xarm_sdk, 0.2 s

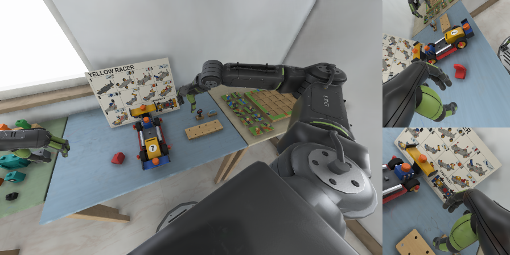R 479 -260 182, 1 2 -100, 98 18 1, 60, tips 15 9 124, 24 84 126, 7 85 126, -10 40 66, -22 39 60. L 503 251 180, 0 1 -100, -2 100 1, 33, tips 16 -23 124, 24 -70 126, 6 -71 125, -10 -41 66, -21 -39 59. Base. Camera 89 -42 588, 53 -33 -78, -53 -85 0
right.set_servo_cartesian([478.5, -260.3, 182.3, 179.4, -0.8, 100.7])
right.set_gripper_position(534)
right.move_thumb(14.7, 9.2, 124.4)
right.move_index(23.9, 84.4, 125.7)
right.move_middle(6.5, 84.7, 125.7)
right.move_ring(-10.1, 40.2, 66.3)
right.move_little(-21.7, 38.7, 60.0)
left.set_servo_cartesian([503.2, 250.8, 179.8, 179.5, 0.1, -178.8])
left.set_gripper_position(289)
left.move_thumb(15.5, -22.9, 124.4)
left.move_index(24.0, -70.3, 125.6)
left.move_middle(5.9, -70.7, 125.5)
left.move_ring(-9.8, -40.6, 65.8)
left.move_little(-21.4, -39.3, 59.4)
base.move(0.0, 0.0, 0.0)

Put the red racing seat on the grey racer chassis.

right.set_servo_cartesian([478.2, -260.1, 182.5, 179.3, -0.8, 100.7])
right.move_thumb(14.7, 9.3, 124.4)
right.move_index(23.9, 85.1, 125.7)
right.move_middle(6.5, 84.8, 125.7)
right.move_ring(-10.1, 40.2, 66.2)
right.move_little(-21.4, 38.7, 60.1)
left.set_servo_cartesian([502.7, 250.7, 179.9, 179.5, 0.1, -178.8])
left.set_gripper_position(287)
left.move_thumb(15.6, -23.1, 124.4)
left.move_little(-20.8, -39.4, 58.8)
base.move(-31.5, 25.2, -5.6)
